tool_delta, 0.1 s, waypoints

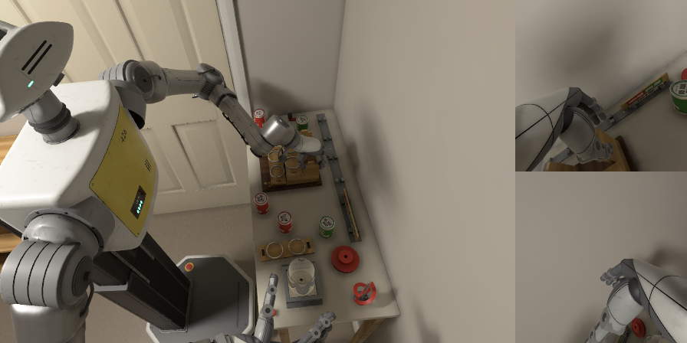R 13 628 164, 54 -1 84, 78 39 -49, 104, tips 9 -10 133, 25 112 135, 7 113 135, -11 113 131. L 98 934 710, 5 100 4, -100 5 -9, 43, tips 14 -20 134, 26 -79 135, 7 -80 135, -11 -43 71. Base. Camera 1894, -9 80 60, 99 11 0

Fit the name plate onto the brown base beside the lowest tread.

R500500499500500500500 L542468513502498500487t501492500i500505500m500505500r500500500 B500500500
